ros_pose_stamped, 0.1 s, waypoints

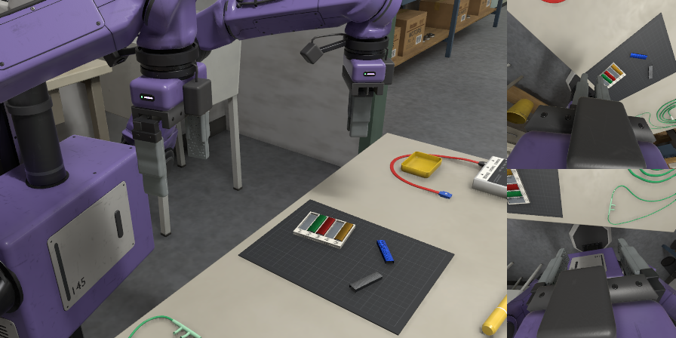R 353 -65 204, 0 0 -100, 0 -100 0, 94. L 514 244 157, 0 0 -100, 39 -92 0, 16. Base. Camera 661 -540 500, -35 81 -48, 92 39 -1
right_pose: {position: {x: 0.3525, y: -0.0645, z: 0.2038}, orientation: {x: 1.000, y: 0.001, z: 0.000, w: 0.000}}
right_gripper: {position: 0.0940}
left_pose: {position: {x: 0.5143, y: 0.2445, z: 0.1572}, orientation: {x: -0.980, y: -0.201, z: 0.001, w: 0.002}}
left_gripper: {position: 0.0158}
base: {forward: 0.0000, left: 0.0000, turn_left: 0.000}

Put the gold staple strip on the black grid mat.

right_pose: {position: {x: 0.3525, y: -0.0646, z: 0.2038}, orientation: {x: 1.000, y: 0.001, z: 0.000, w: 0.000}}
left_pose: {position: {x: 0.5181, y: 0.2179, z: 0.1371}, orientation: {x: -0.956, y: -0.294, z: 0.001, w: 0.002}}
base: {forward: 0.0009, left: 0.0000, turn_left: 0.000}
